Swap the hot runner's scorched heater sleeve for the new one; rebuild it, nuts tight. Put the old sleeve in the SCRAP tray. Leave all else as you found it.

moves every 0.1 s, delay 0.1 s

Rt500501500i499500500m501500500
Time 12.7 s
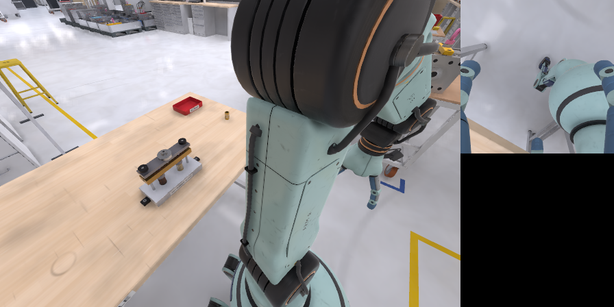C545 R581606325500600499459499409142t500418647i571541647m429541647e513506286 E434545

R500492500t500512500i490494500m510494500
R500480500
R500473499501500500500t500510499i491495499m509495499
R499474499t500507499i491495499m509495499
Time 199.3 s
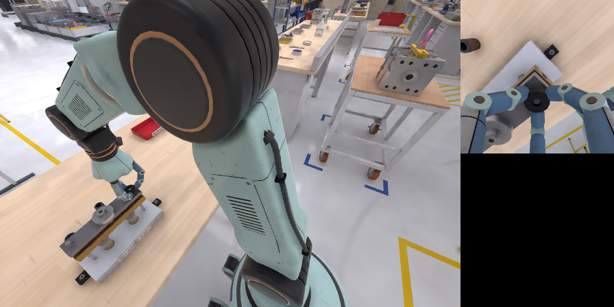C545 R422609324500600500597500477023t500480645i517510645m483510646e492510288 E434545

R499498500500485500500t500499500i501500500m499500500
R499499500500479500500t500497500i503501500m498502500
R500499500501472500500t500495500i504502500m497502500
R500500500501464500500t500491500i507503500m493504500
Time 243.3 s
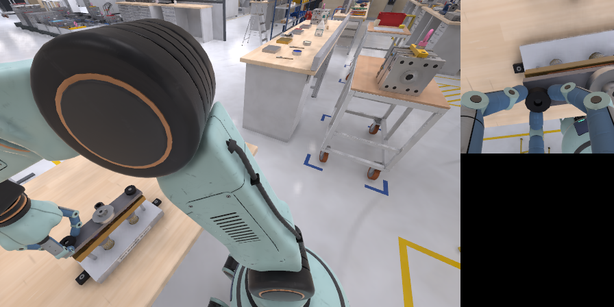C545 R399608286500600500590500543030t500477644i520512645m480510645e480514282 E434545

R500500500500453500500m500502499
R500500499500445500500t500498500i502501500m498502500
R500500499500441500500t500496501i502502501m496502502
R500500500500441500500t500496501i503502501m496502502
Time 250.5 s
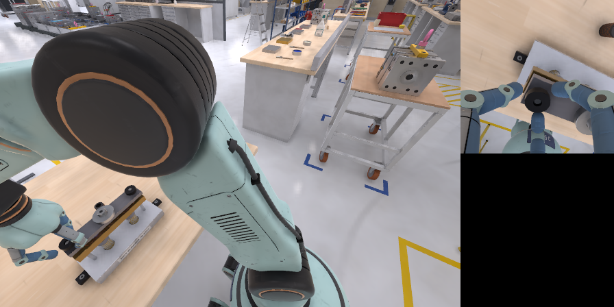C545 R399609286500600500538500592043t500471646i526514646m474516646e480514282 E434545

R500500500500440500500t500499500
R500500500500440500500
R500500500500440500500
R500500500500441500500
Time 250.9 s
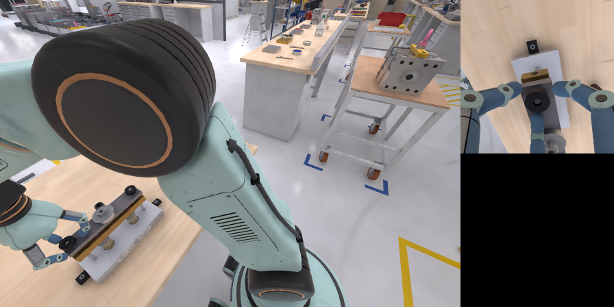C545 R399609286500600500462500593044t500470646i526515646m473516647e480514282 E434545

R500500500500441500500
R500500500500440501500
R500500500500439501500
R500500500500440500500
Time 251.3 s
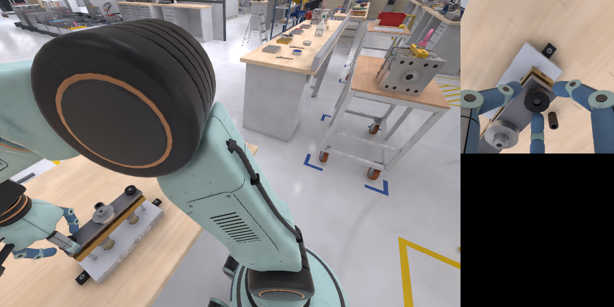C545 R399609286500600500402500518045t500470646i526515646m473516647e480514282 E434545

R500500500501440500500
R500500500501440500500
R500500500500441500500
R500500500500441500500
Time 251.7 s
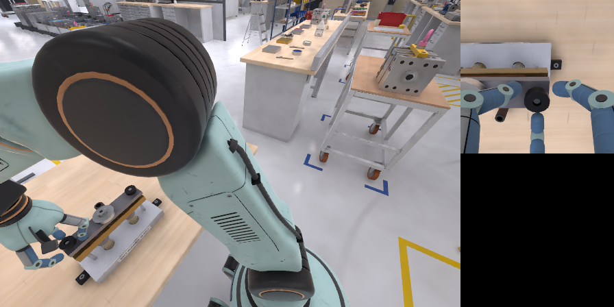C545 R399609286500600500425500434045t500470646i526515646m473516647e480514282 E434545

R500500500500440500500
R500500500500440500500
R500500500500441500500
R500500500500441501500
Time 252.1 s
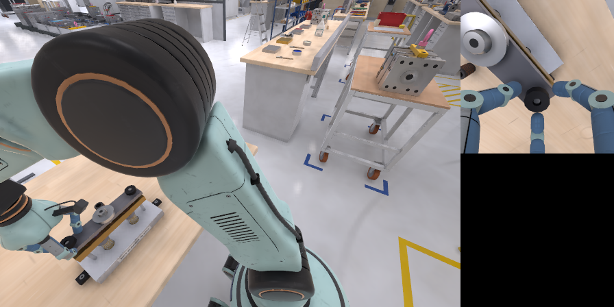C545 R399609286500600500504500400045t500470646i526515646m473516647e480514282 E434545

R500500500500440501500
R500500500501440500500
R500500500501444500500
R500500500500449500500
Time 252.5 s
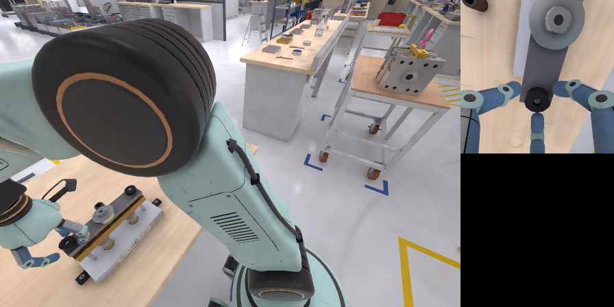C545 R399609286500600500573500432045t500470646i526515646m473516647e480514282 E434545

R500500500500468500500
R500500500500489500500
hold
hold
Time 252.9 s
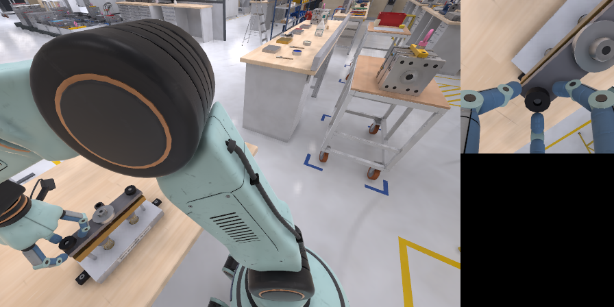C545 R399609286501600500597499474045t500470646i526515646m473516647e480514282 E434545

R500500500500504501500t500506500i495498500m505497500
R500500500500508500500t500504499i495498499m505497498
R500500500500514500500t500516494i480488491m521488490
R500500500500520500500t500504500i497498500m504498500
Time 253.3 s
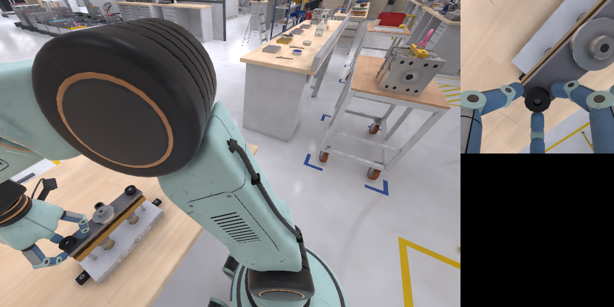C545 R399609286500600500594500466035t500474646i522513646m478513645e480514282 E434545

R500500500500528500500i504502502m495502502
R500500500500536500500t500509497i486494494m512492495
R500501500500546500500t500524486i468483478m530482479
R500500500500554500500t500534476i459477462m540477464
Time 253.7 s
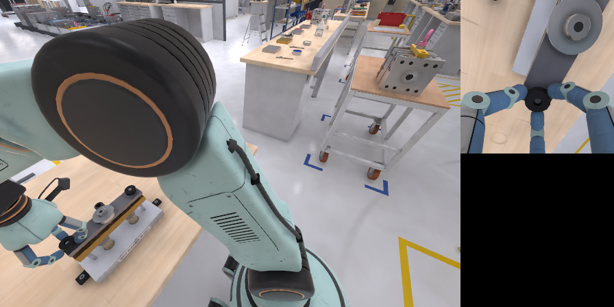C545 R399609286500600500574500433027t500478646i519511645m481511645e480514282 E434545

R500499500499559500500t500527482i463483471m533479472
R500499500499560500500t500521488i468489479m525481481
R501499500500559500500i467491479m523479481
R501499499500559499500i466491479
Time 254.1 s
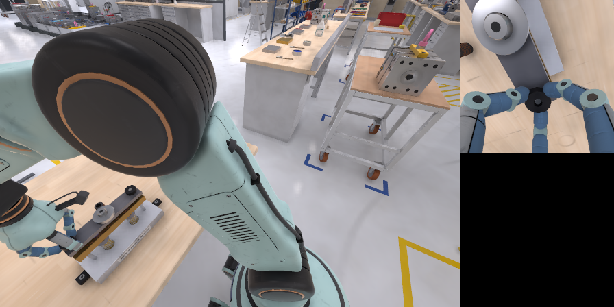C545 R399609286500600500487500401023t500481644i520505644m486513644e480514282 E434545

R500499499500559499500
R500499500500560500500t500523487i465490477m525478478
R500499499500561500500t500522487i465491477m525478479
R500499499500561500500t500521488i466492479m523478480
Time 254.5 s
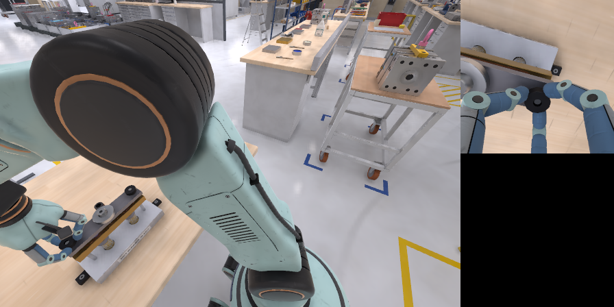C545 R399609286500600500415500447023t500481644i519506644m485512644e480514282 E434545

R500499500500560500500t500523487i464491477m525477478
R500499500499560500500t500526484i461489472m529475473
R500499500499559500500t500529481i459486467m533474468
R500499500500560500500t500531479i458485464m535474465
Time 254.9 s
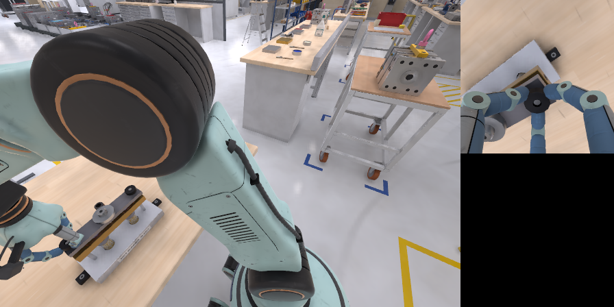C545 R399609286500600500406500533023t500481644i518507644m483510644e480514282 E434545

R500499500500560500500i458485465
R500499500500561500500i458486465
R500499500500561500500
R500499500500559500500
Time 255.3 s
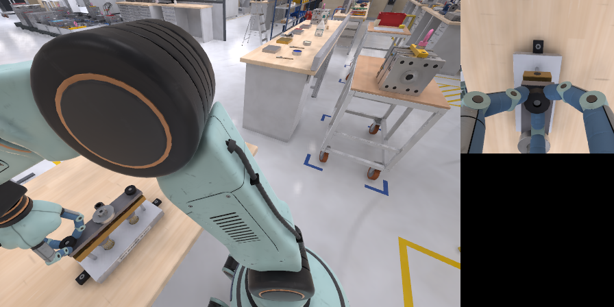C545 R399609286500600500456500590022t500481644i518507644m483511644e480514282 E434545

R500499500499560500500
R500499500499561500500
R501499500500561500500t500530480i458487465m535473465
R501499500500561500500
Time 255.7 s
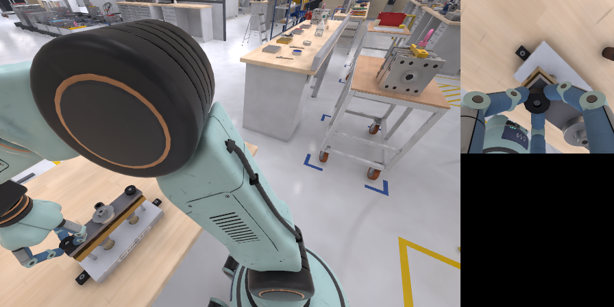C545 R399609286500600500541500591022t500481644i518507644m483511644e480514282 E434545

R500499500500558500500
R500499499500552500500
R500499499500533500500
R500499499500513500500i457487465m534472465
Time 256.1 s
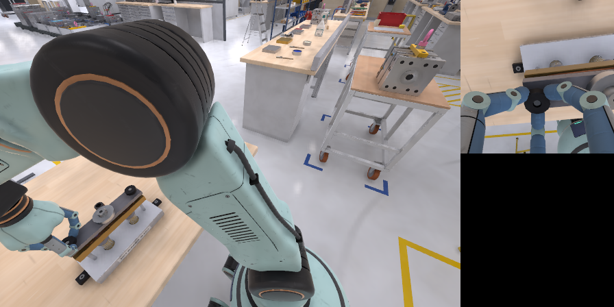C545 R399609286500600500595500530022t500481644i518507644m484511644e480514282 E434545

hold
hold
R500499499500497500500t500523486i464487473m530479475
R500499499500491500500t500508496i486496494m511491494
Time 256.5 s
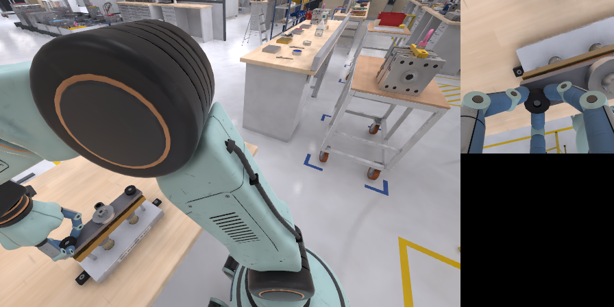C545 R399609286500600500598500519022t500481644i518507644m483511644e480514282 E434545

R500499499500481501500t500499500i501500500m499500500
R500499499500470501500t500497500i503501500m498501500
R500499499500459500500t500496500i504501500m497503500
R500500500500450500500
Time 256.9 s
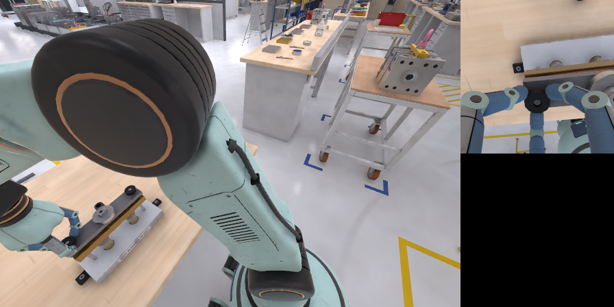C545 R399609286500600500590500545028t500478644i520509645m480511645e480514282 E434545

R500500500500443500500t500499500m499502500
R501500500500441500500
R500500500500440500500t500498501i503503501m497501501
R500500500500440500500t500496501i503504501m496501501
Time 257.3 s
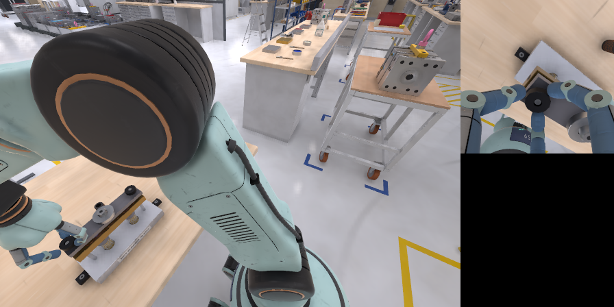C545 R399609286500600500518500598033t500476644i522510645m479513645e480514282 E434545

R500500500500441500500t500495502i503504502m496501502
R500500500500440500500i502503501m497501501
R500500500500440501500t500498501
R500500500500440501500i501501500
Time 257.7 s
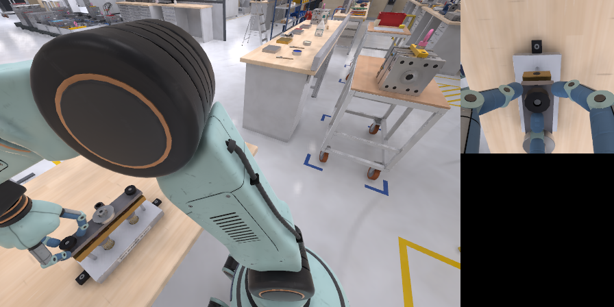C545 R399609286500600500444500583042t500471646i525514646m475514646e480514282 E434545

R500500501500440500500t500499500
R500500500501439500500
R500500500501440500500
R500500500500440500500
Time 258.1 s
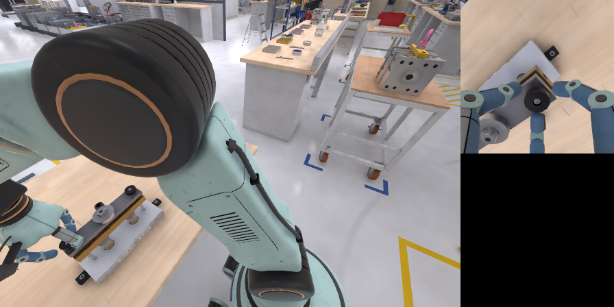C545 R399609286500600500400500496044t500470646i526515646m474515646e480514282 E434545

R500500500500441500500
R500500500500440500500
R500500500500440500500
R500500500500440500500
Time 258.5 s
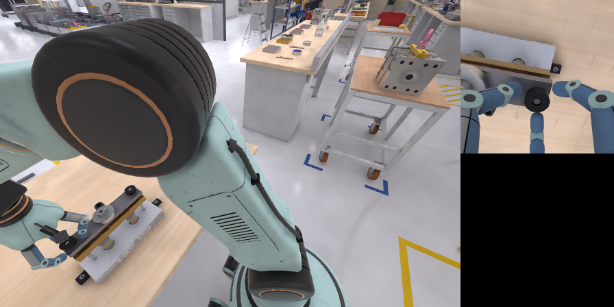C545 R399609286500600500431500427044t500470646i526515646m474515646e480514282 E434545

R500500500500443500500
R500500500501448500500
R500500500501467501500
hold
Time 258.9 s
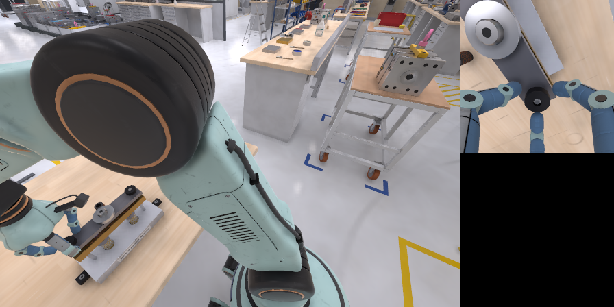C545 R399609286500600500509500400044t500470646i526515646m474515646e480514282 E434545

hold
hold
Rt500511500i490494500m510494500
hold
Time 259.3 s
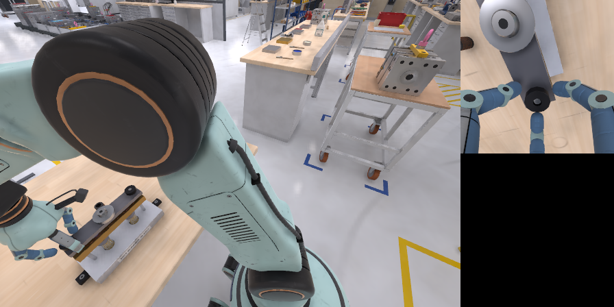C545 R399609286500600500518500402040t500472646i524514647m476514647e480514282 E434545

Rt500503500i498499500m502499500
Rt500509496i487493494m513493494
Rt500523487i470483479m529483480
Rt500535477i458476462m541477463
R500500500500505500500t500530481i463478469m536479470
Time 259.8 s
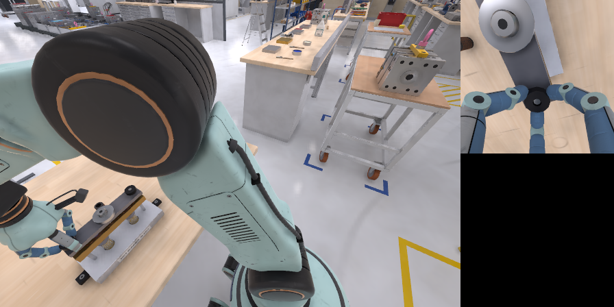C545 R399609286500600500518500402024t500480645i517511646m483510645e480514282 E434545

R500499500499514500500t500525486i470481477m530482477
R500499500499529500500
R500499500500546499500t500526484i467481474m530479475
R501499500500556499500t500530482i461482469m531475471
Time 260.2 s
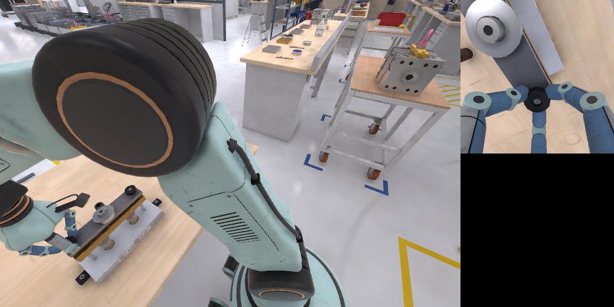C545 R399609286500600500486500401023t500480645i520507645m487514645e480514282 E434545

R501499500500559500500t500533478i457483463m532471466
R502499500500560500500t500534476i455483460m532469464
R502499499499560500500i455483461
R501499499499560500500m531468464
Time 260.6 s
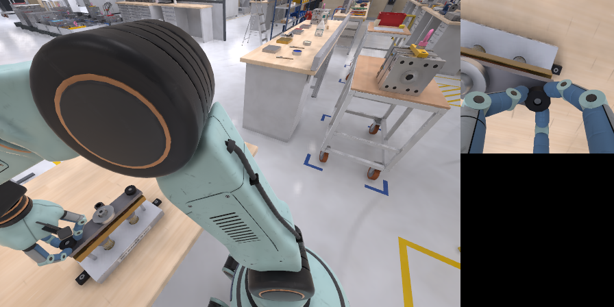C545 R399609286500600500415500447023t500480645i520506645m489514644e480514282 E434545

R501499499500561500500
R501498498500561500500t500534477i454484461m530467464
R500498498500561500500
R500499498500554500500
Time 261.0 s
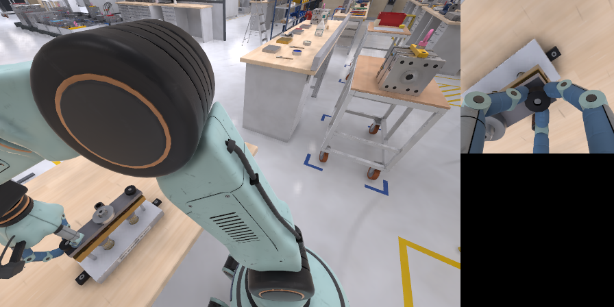C545 R399609286500600500402500522023t500480645i520506645m488514644e480514282 E434545

R500498498500540500500t501534477i454485461m530466464
R499498498500526500500
R499498499500516501500t501534477m530465463
R499498499500511501500
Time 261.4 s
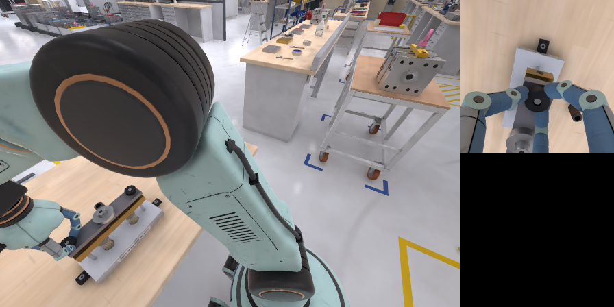C545 R400610286501600500434500575023t500480645i519507645m488513644e480514282 E434545

R499498498500510500500
R499498498500510500500t501534477i454485462m530464463
R499498499500509500500
R499498499500509500500
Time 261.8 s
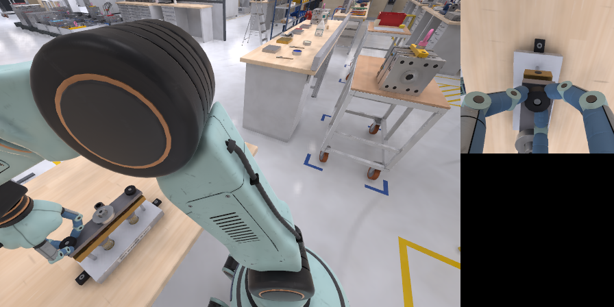C545 R400609286500600500445500583022t500480645i518509645m487513645e480514282 E434545

R499499499500510500500t501534476m530464462
R500499499500510501500t501534477i458482463
R500499498500509501500t501535477
R500499498500509500500t501535476i462479465
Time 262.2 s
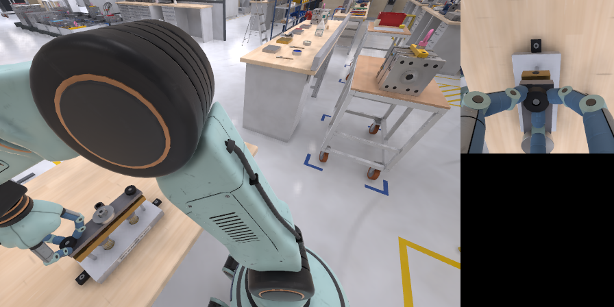C545 R399609286500600500455500589022t500479645i513513645m485510645e480514282 E434545

R500499499499510500500
R501499499499510500500t501535476i464477466m533467462
R501499498500510500500
R501499498500510500500
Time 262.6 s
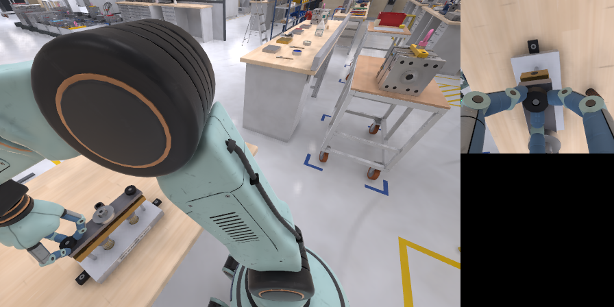C545 R399609286500600500466500594022t500479645i512513645m484510645e480514282 E434545

R501499498500510500500
R500499498500510500500t501535476i465477466
R500499498500509500500
R500499498500513500500
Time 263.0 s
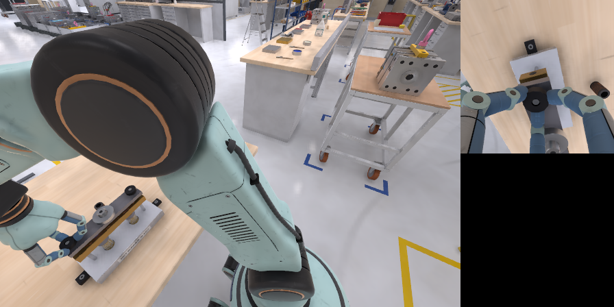C545 R399609286500600500479500598022t500479645i513513645m484510645e480514282 E434545

R500499498500521500500
R500499498500521500500t501536476i465477467
R500499498500516500500
R500499498500512500500
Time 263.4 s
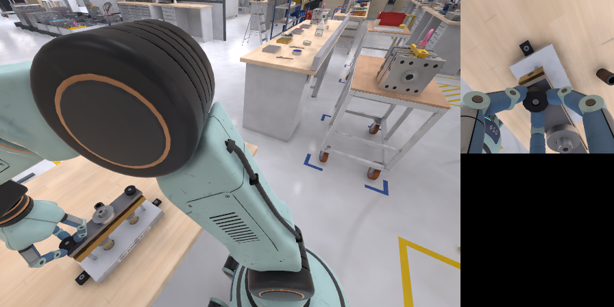C545 R399609286500600500502500600022t500479645i513512645m484510645e480514282 E434545

R500499498500511500500
R500499498500510500500t501536476i466477468m532467463
R500499498500510501500
R499499498500510501500
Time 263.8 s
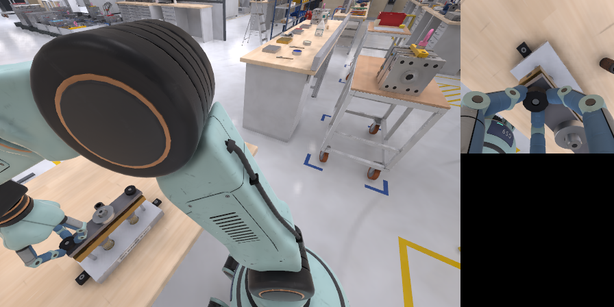C545 R400609286501600500516500599022t500479645i514511645m485510645e480514282 E434545

R499499498500510500500
R499499498500510500500
R499499498500510500500
R499499498499511500500
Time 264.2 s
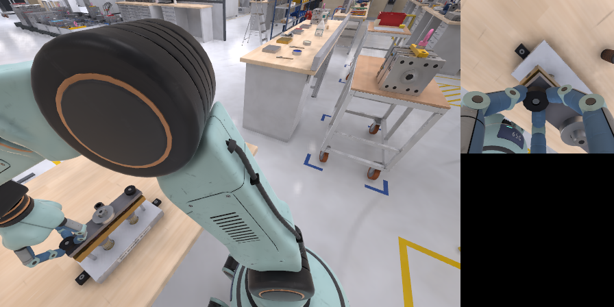C545 R400609286500600500528500596022t500479645i515511645m486511645e480514282 E434545

R500500500500498500500t501536475i465478468m529466464
hold
R499500499
R499500499500501500500
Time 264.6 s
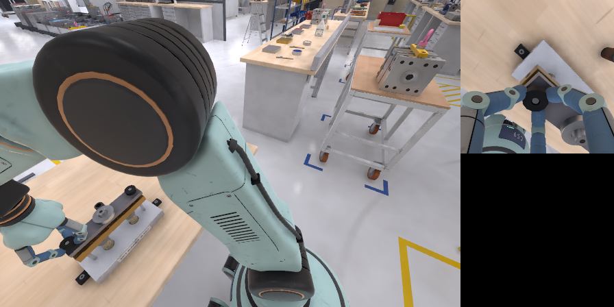C545 R400610287500600500528500596022t500478645i515510645m486510645e480514282 E434545

Rt501537475i466477469m529467465
Rt500524487i477484484m523477479
Rt500504498i495497498m504495498
Rt500498500i501501500m499501500
Rt500497500i503502500m497501500
Rt500494500i507504500m491503500
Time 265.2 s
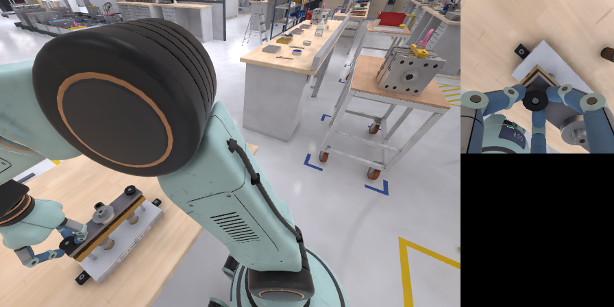C545 R400609286500600500529500596027t500476645i517512645m485512645e480514282 E434545

Rt500492501i509504501m489503501
Rt500496501m490503501
Ri504501501m495502501
R500500500500497500500
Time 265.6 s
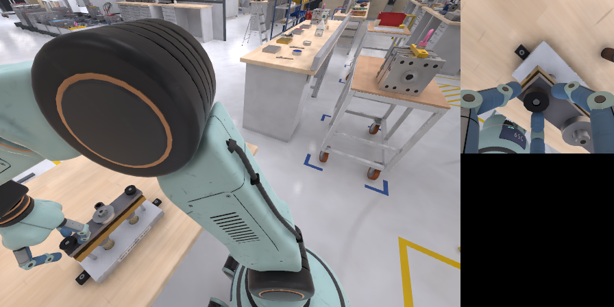C545 R400610286500600500529500596044t500469646i525515646m474515646e480514282 E434545

R500500500500491500500
R500499500500482500500
R500499499500472500500
R500499499500466500500
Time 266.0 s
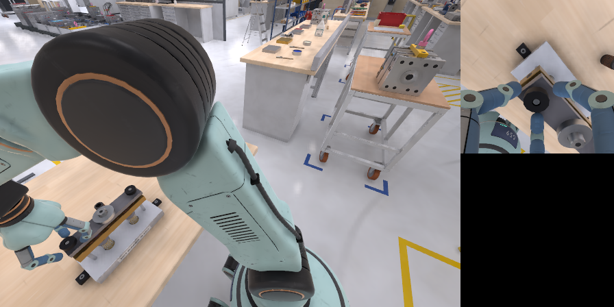C545 R400609286500600500510500600045t500470646i526515646m473515646e480514282 E434545

R499499499500464500500
R499499499500467500500
R500499499500475500500
R500500500500484500500
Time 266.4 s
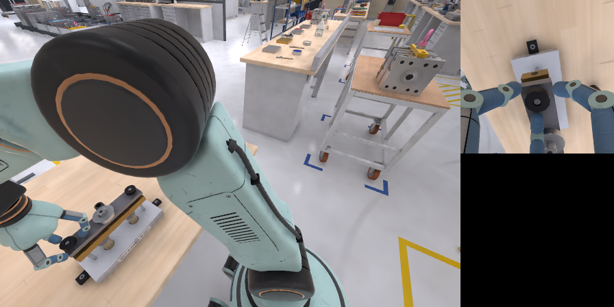C545 R399609286500600500461500592045t500470646i526515646m473515646e480514282 E434545

R500500500500493500500
hold
hold
Rt500509500i492495500m508495500
Rt500511500i490494500m510494500
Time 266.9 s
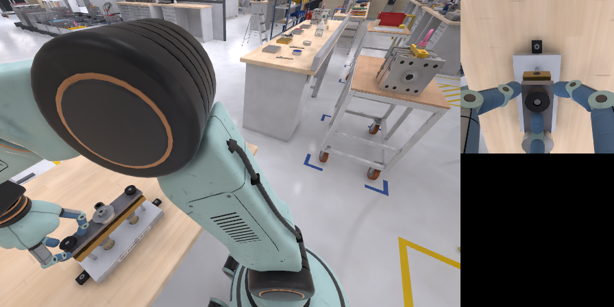C545 R399609286500600500452500588044t500470646i526515647m473515647e480514282 E434545

Rt500508500i494496500m507496500
Rt500508497i490494495m511494495
Rt500518490i477487485m524486485
Rt500526484i468481475m534481475
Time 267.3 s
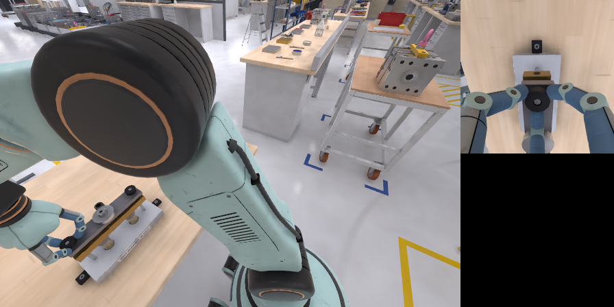C545 R399609286500600500452500588027t500479646i518511646m480511647e480514282 E434545

R500499500500504500500i469482477m532482476
R500499500500514500500t500524486m532483477
R500499501500522500500
R499499501500525500500t500527483i464481472m534480473
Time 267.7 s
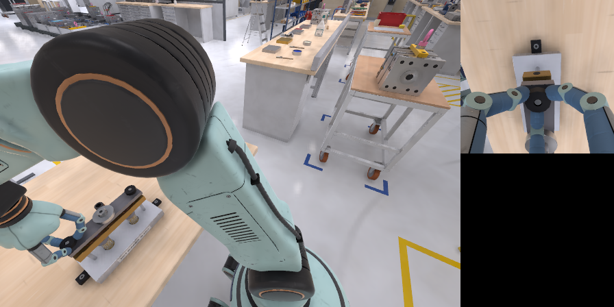C545 R400609286500600500465500594023t500481645i519509645m483511645e480514282 E434545

R499499500500526500500t500530480i459481466m534476469
R498499500500526501500t500533476i455482460m535473464
R498498500500526500500i454484461m533471465
R500498501500526500500t500532477i456487463m534469464
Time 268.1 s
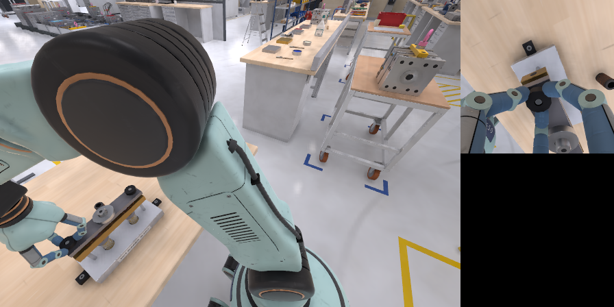C545 R400609286500600500502500600022t500482644i519502644m487516645e480514282 E434545

R500498501500526500500t500532478i456489464m532467464
R500498501500526500500i456492464m531464463
R501498501500526500500t501531478i455494465m529462463
R501497501500526501500t501531478i455497466m527460462
